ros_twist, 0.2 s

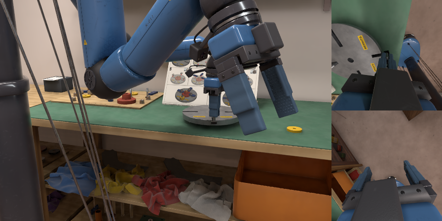R 197 -576 224, 14 -43 -89, -95 -31 0, 94. L 497 -74 65, 0 0 -100, -83 -56 0, 8. Base. Camera -117 -852 337, 46 85 -26, 88 -48 -1

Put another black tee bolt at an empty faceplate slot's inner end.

right_twist: {linear: {x: 0.000, y: 0.000, z: 0.000}, angular: {x: 0.00, y: 0.00, z: 0.00}}
right_gripper: {position: 0.094}
left_twist: {linear: {x: 0.000, y: -0.001, z: -0.018}, angular: {x: 0.00, y: 0.00, z: 0.00}}
left_gripper: {position: 0.000}
cmd_vel: {linear: {x: 0.000, y: 0.000}, angular: {z: 0.00}}
